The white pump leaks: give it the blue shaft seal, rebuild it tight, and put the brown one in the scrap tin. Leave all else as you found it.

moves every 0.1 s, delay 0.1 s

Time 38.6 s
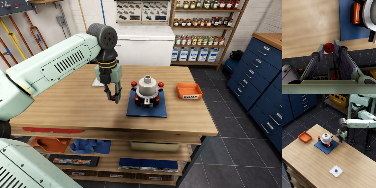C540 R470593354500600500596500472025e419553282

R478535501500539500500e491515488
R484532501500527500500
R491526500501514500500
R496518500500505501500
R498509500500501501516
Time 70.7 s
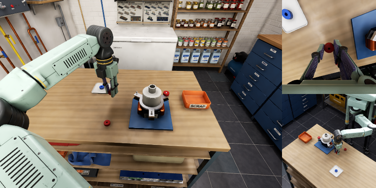C540 R464597369500600500588500452026e423555291

R488529502500541500500e493520498
R493529501500530500500
R497525500501516500500
R499518500
R499510500500502500516
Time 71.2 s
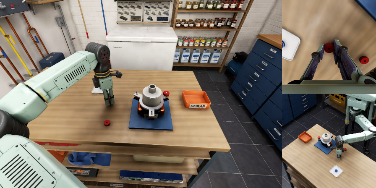C540 R460611369500600500550500413026e420563289

R500505500
hold
hold
hold
hold
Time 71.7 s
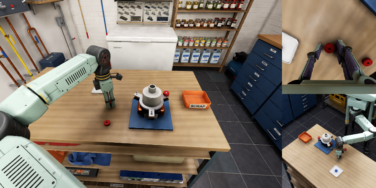C540 R460613369500600500549500413042e419565289

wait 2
R500491500
R501480500500502500500
R505467500500510500500
R510459499500520500490e508477503
R517458498500532500500e511478508
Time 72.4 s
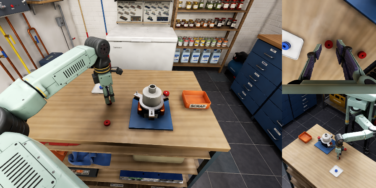C540 R461603369500600500540500408042e421561290

R524459498500544500500e512484511
R531463498500550500500e516477512
R535468497500550500500e517477511
R539469496500552500500
R540473496500552500500
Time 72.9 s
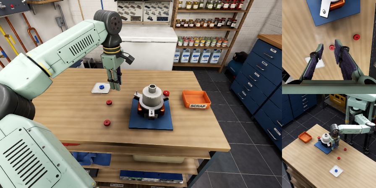C540 R476583368500600500458500409032e428549295

R542477496500551500500
R544480495500551500500e522486518
R545482495500552500500e524485517
R545484495500552500500e526492521
R547487496500552500500e528501526
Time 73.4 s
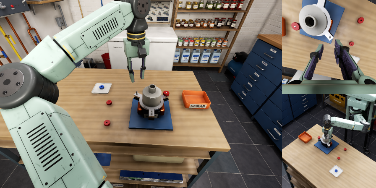C540 R499571365500600500402500482032e439544305

R548489496500551500500
R547494495500549500500
R547498495500546500500
R538507496500533500500
R529514497500520500500
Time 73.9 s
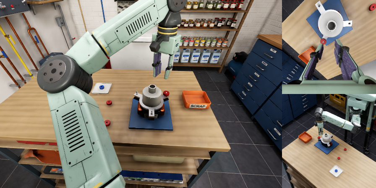C540 R524568363500600500424500565032e455545318

R515514499500509500500
R505510500
R500505500
hold
hold
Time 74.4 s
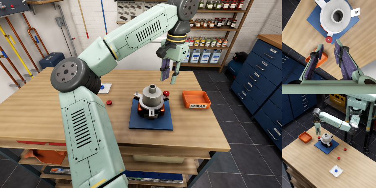C540 R530573362500600500433500574032e459549322

hold
R500509500500505499500
R500519500500509499500e492505498
R500525500500507500500e491500495
R499525499500503500500e492502496
R500525499e494509500
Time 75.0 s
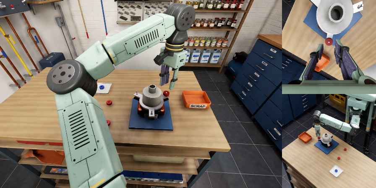C540 R530581362500600500440500580032e456550321

R500526500
R500521500
R500514500500500500485
R500507501500499500500
R500503500500498500500
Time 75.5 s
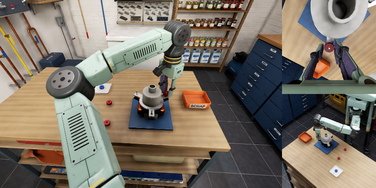C540 R530591362500600500440500580028e453555321

hold
hold
R500501500500475500500
R500501500500450500500
R500501500499440500500
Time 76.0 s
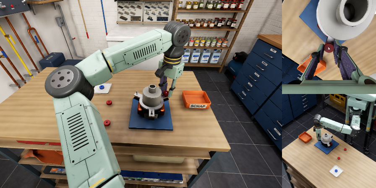C540 R530591362500600500422500562026e453554321

R500501500499440500500
R500501500500441500500
R500501500500440500500e501479491
R501501500500440500500e501489495
R501501500500439500500e500495497
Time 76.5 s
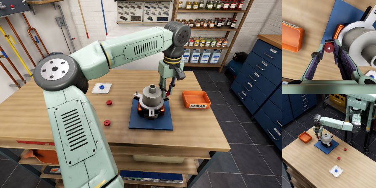C540 R530592363500600500410500457026e453545317

R501501500500441499500e500501500
R501501500500440499500e500499500
R501501500500440499500e499502501
R501501500500440499500e499500500
R501501500500441499500e499503501
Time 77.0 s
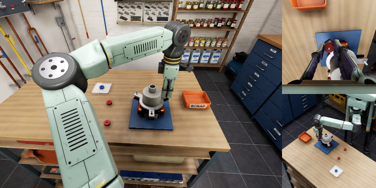C540 R530592363500600500499500400026e453544316

R501501500500440500500e500500500
R501501500500439500500e500502501
R501501501500439500500e500499499
R501501501500441500500e499502500
R501501501500440500500e499501500
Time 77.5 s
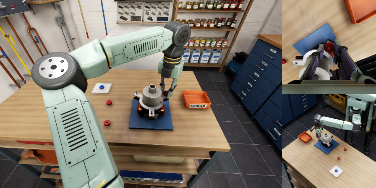C540 R530591362500600500589500455026e453543316

R501501501500440500500e499505502
R501501501500439500500e500500500
R500501501500440500500e500502501
R500501501500440500500e500498499
R500501501500441500500e500500500
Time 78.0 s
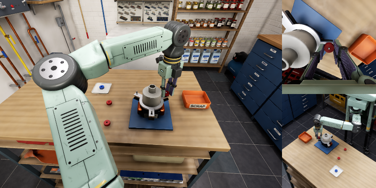C540 R530591362500600500580500560026e453544317

R500501501500440500500e500498499
R500501501500441500500
R500501500500443500500e501490495
R500501500500464500500
R500501500500487500500
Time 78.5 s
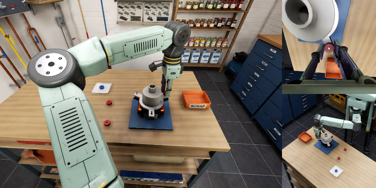C540 R530591362500600500488500599026e454541315

hold
hold
R500501500500506500510
R500501500500515500506
R500501500500534500500e498515507
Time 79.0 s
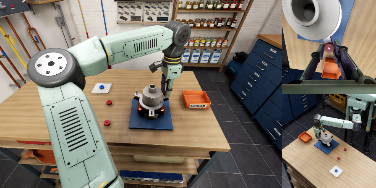C540 R530591362500600500488500599027e454540315

R500500500500552500500
R499500500500559500500
R500500500501560500500
R500500500501561500500
R500500501500561501500
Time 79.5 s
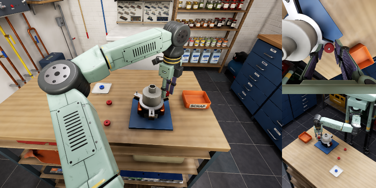C540 R530592362501600500575499566032e453549318

R500500500500560501500e502505503
R500500500500561500500
R500500500500561500500e499499499
R500500501500561500500e500498499
R500500500500562500500e500498499
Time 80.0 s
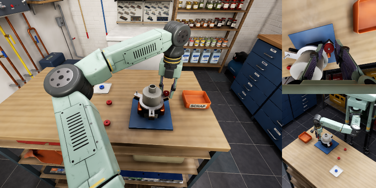C540 R530591362500600500592500461032e453553320

R500500500500560500500e499499499
R500500500500561500500
R500500500500561500500e500500500
R501501500500562500500e500500500
R500500500500560500500e500497499
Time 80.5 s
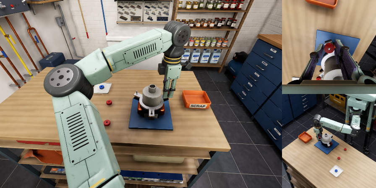C540 R530591363500600500504500400032e453553320

R500500500500560500500e499499499
R500500500500561500500e500500500
R500500500500561500500e500499500
R500500500500560500500
R500500500500561500500e500500500
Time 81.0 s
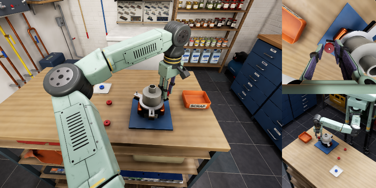C540 R530592363500600500412500453032e453552320

R501500500500558500485e500498499
R500499500500539500500
R500500499500514500500
R500501500500481500500
R500500500500454500500
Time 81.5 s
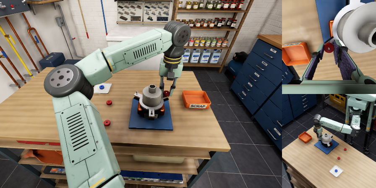C540 R530591362500600500401500515027e453553320

R500500500500441500500
R500500500500439500500
R500500500500439500500
R500500500500440500500e500492496
R500500500500439500500
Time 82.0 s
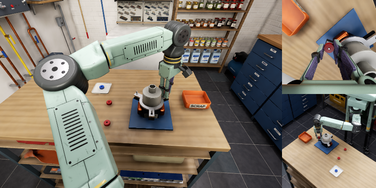C540 R530591363500600500440500420026e453545317

R501500500500440500500e500501500
R500500500500438500500
R500500500500440499500e499503501
R500500500500440499500e499501501
R500500500500440500500e500503502
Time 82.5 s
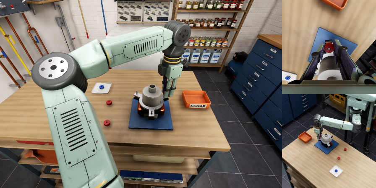C540 R530591362500600500545500411026e453544316

R500500500500439500500
R500500500500440500500e499502500
R500500500500439500500e500501500
R500500500500439500500e500503501
R500500500500439500500e500498499
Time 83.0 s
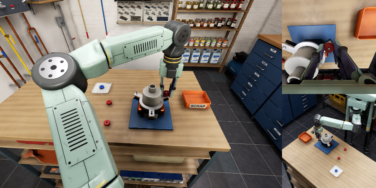C540 R530591362500600500600500504026e453543316

R500500500500440500500e500501501
R500500500500439500500e500498499
R500500500500439500500e500502501
R500500500500438500500e500498499
R500500500500443500500
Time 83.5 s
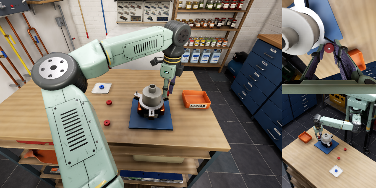C540 R530591362500600500540500591026e453544316

R500500500500465500500
R500501500500487500500
hold
hold
R500501500500506500510
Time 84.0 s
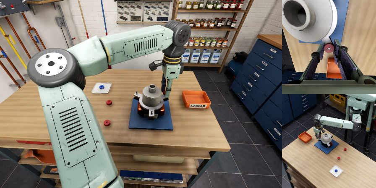C540 R530591362500600500498500600026e454540315

R500501500500515500506
R500500500500533500500
R500499500500551500500
R500500501500560500500
R500501500500561500500e499523510
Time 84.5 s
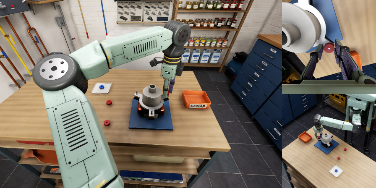C540 R530591362500600500553500585032e453544317

R500501500500561500500
R500500500501561500500
R500500501501560500500e500502501
R500500500500561500500
R500499500500560500500e501496499
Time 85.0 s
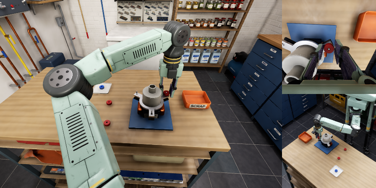C540 R530591363500600500599500489032e453553320

R500500500500561500500
R500500500500561500500e500500500
R500501500500561500500e500497499
R500500501501560500500
R500500500500561500500e500500500
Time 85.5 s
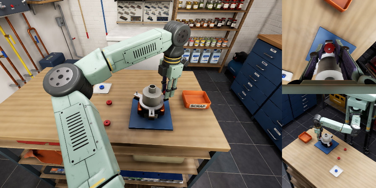C540 R530591363500600500533500406032e453552320

R501500500500561500500
R500499500500561500500e500497499
R500500500500561500500e500497499
R500500500500560500500e501499500
R500501499500560500500e500499499
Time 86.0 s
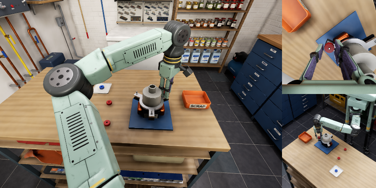C540 R530591363500600500429500429032e453552320

R500500500500562500500
R500499500500561500500e500497499
R501500500500557500485
R500500500500538500500
R500501500500514500500
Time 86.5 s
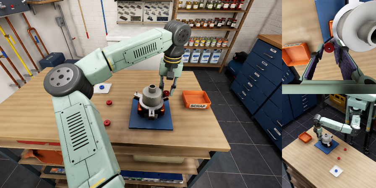C540 R530591363500600500404500529028e453552320

R500501500500481500500e499491496
R500500500500454500500
R500500500500442500500
R500501500500438500500
R500501500500439500500
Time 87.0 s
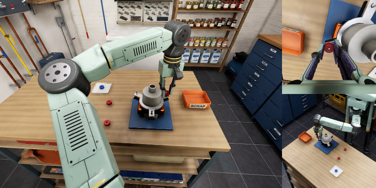C540 R530591362500600500405500470026e453548318

R500500500500439500500e500493497
R500500500500439500500
R500500500500441500500e500502501
R500500500500439500500
R500500500500440500500e500502501
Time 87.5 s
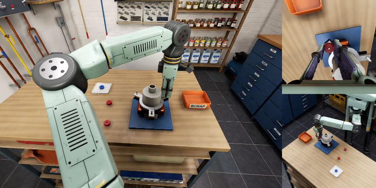C540 R530591363500600500486500401026e453544317

R500500500500439500500
R500500500500439500500e500503501
R500501500500439500500
R500500500500440500500e499503501
R500500500500439500500
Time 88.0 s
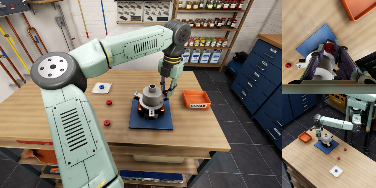C540 R530591362500600500584500445026e453543316

R501500500500439500500e500503502
R501500500500440500500
R500500500500439500500e500503501
R500501500500438500500e500500500
R500500500500440500500e499503501
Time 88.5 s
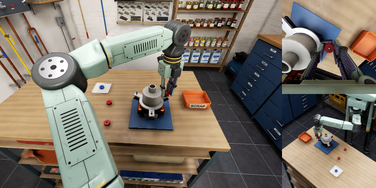C540 R530591362500600500586500552026e453543316

R501500500500439500500e500498499
R501500500500444500500
R500501500500465500500
R500501500500486500500
hold
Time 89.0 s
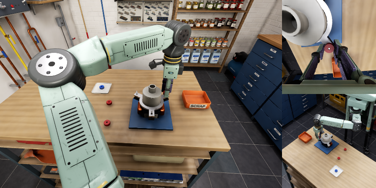C540 R530591362500600500515500599026e454541315

hold
R500501500500507500510
R500501500500516500506
R500500500500533500500
R500499500500550500500
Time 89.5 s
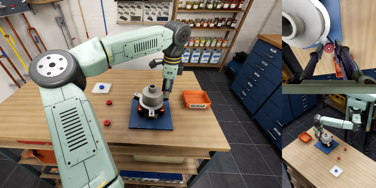C540 R530591362500600500530500595032e454541315

R500500501500559500500
R500500501500562500500e498522509
R500500500500561500500
R500500500500561500500
R500501500500560500500e500502501
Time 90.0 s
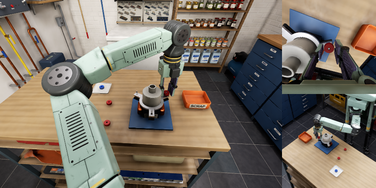C540 R530591362500600500598500518032e453551320

R500501500500560500500
R500500500501560500500e500498499
R500500501500562500500e500501500
R500499500500561500500e501499500
R501500500500560500500e499499499
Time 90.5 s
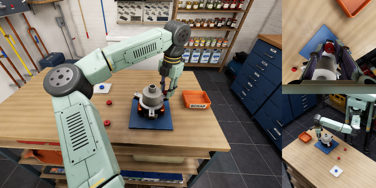C540 R530591363500600500559500419032e453552320

R500500500500561500500e500500500
R500500500500560500500e500498499
R500500500500561500500
R500500500500560500500e499501500
R500500500500560500500e500499500
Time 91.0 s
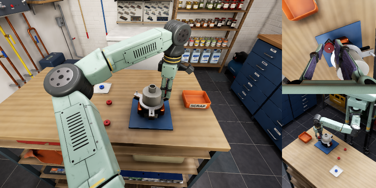C540 R530591363500600500452500412032e453553320

R500500500500561500500e500500500
R500500500500560500500e500498499
R501500500500561500500
R500500499500562500500e500497499
R500501500500558500485
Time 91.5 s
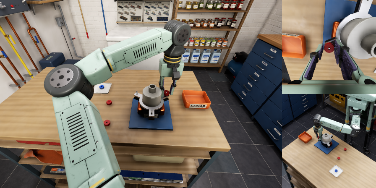C540 R530591362500600500400500505032e453553321

R500500500500538500500
R500500500
R500500500500481500500
R501499500500454500500e499483493
R501499500500441500500
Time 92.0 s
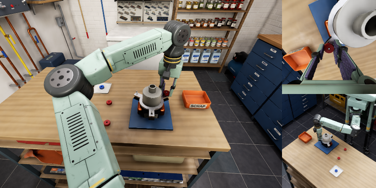C540 R530591362500600500404500529026e453553320

R500499500500439500500
R500499500500440500500
R500499500500440500500e502489496
R500499500500439500500e501495498
R500499500500439500500e501499500
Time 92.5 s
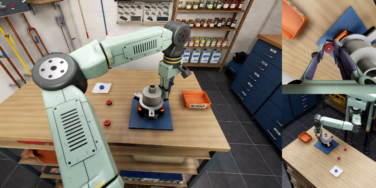C540 R530591362500600500433500426026e453544316

R500499500500440500500e501499500
R500499500500440500500e501503502
R500499500499439500500e501499500
R500499500499440500500e501501501
R500499500500439500500e501498500
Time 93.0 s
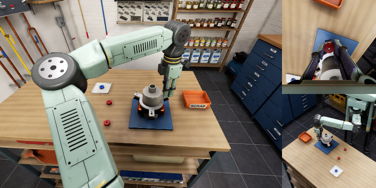C540 R530591362500600500537500407026e453544316

R500499500500439500500e500502501
R500499500500440500500e500498499
R500499500500440500500e500501501
R500499500500438499500
R500499500500438499500e500501500
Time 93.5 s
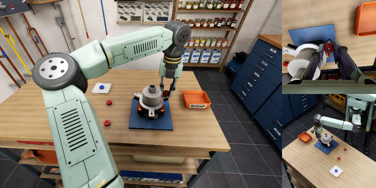C540 R530591362500600500600500494026e453544316

R500499500500440499500e500501500
R500499500500440499500e500504502
R500499500500439500500e500498499
R500499500500444500500e500502501
R500499500500463500500e499505502
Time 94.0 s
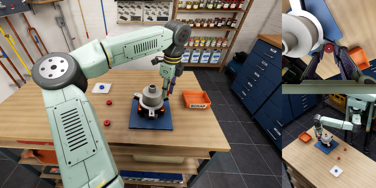C540 R530591362500600500550500587026e453543316

R500499500500486500500
hold
hold
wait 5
R500498500500506500510
R501498500500515500506
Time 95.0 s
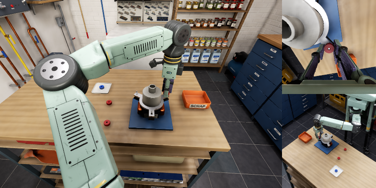C540 R530591362500600500529500596026e453545317

R501498500500533499500
R500501500500551500500
R499501500500559500500
R500500500500560500500
R500500500500560500500e501506503
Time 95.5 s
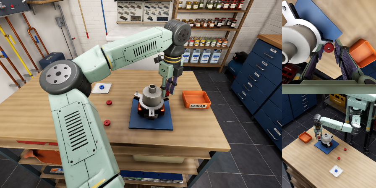C540 R530591362500600500584500555032e453550319

R500501500501560500500
R500500500501561500500e499499499
R500500500500561500500e500498499
R500499500500561500500e501498500
R500500500500562500500e500499500
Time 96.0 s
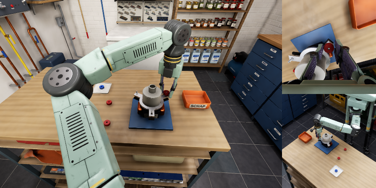C540 R530591362500600500586500450032e453552320

R500500501500560500500
R500500500500560500500e500498499
R501501500500560500500
R500500500500561500500e500496498
R500500500500561500500
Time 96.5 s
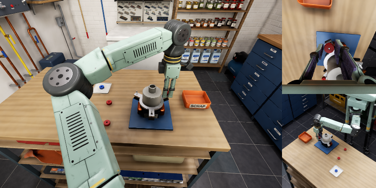C540 R530591362500600500491500400032e453552320

R500499500500561500500e500502501
R501500500500561500500e499498499
R501500500500561500500
R500500499500561500500e499499499
R500500500500561500500e499500499
